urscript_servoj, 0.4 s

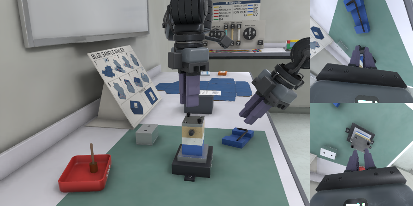R joints 14 -1 -23 88 25 -102 48, 488 -119 173, 0 0 -100, 75 66 0, 21. L joints 14 18 -34 83 -69 -30 58, 372 13 105, -5 -59 -80, 68 56 -46, 15. Torso joints 621. Camera 1101 21 340, -90 -33 -27, -34 94 -4
servoj([0.2447, -0.0115, -0.4092, 1.5319, 0.4322, -1.7751, 0.8301]) # right
rq_move(199) # right
servoj([0.2502, 0.3216, -0.6020, 1.4542, -1.2041, -0.5294, 1.0060]) # left
rq_move(215) # left
set_torso([0.621])

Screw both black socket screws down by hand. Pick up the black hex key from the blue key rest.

servoj([0.2444, -0.0114, -0.4096, 1.5312, 0.4323, -1.7739, 0.8303]) # right
servoj([0.2098, 0.3780, -0.6236, 1.5647, -1.2787, -0.5792, 1.3884]) # left
